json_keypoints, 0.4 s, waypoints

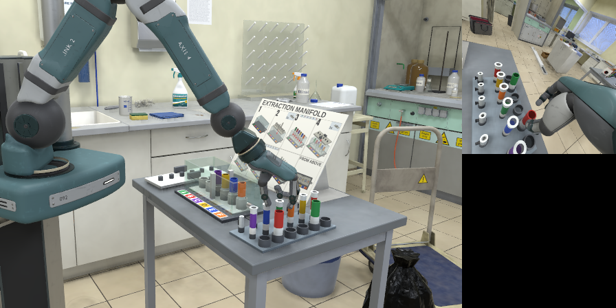R 509 283 106, -5 22 -97, 98 22 0, 22, tips 15 21 124, 15 72 126, 6 44 74. Base. Camera 827 -632 464, -43 87 -25, 89 45 3
{"arm": {"points": [515.1, 256.4, 222.6, 488.9, 278.4, 105.7, 529.8, 287.5, 105.8], "thumb": [14.9, 21.2, 124.2], "index": [15.4, 72.3, 125.5], "middle": [6.5, 43.9, 74.3]}, "base": [0.0, 0.0, 0.000]}

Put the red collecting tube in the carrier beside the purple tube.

{"arm": {"points": [515.9, 257.1, 212.7, 492.6, 278.7, 95.7, 526.1, 287.2, 95.7], "thumb": [14.9, 26.2, 124.2], "index": [15.4, 67.3, 125.5], "middle": [6.5, 44.0, 74.5]}, "base": [-0.1, 0.0, 0.000]}
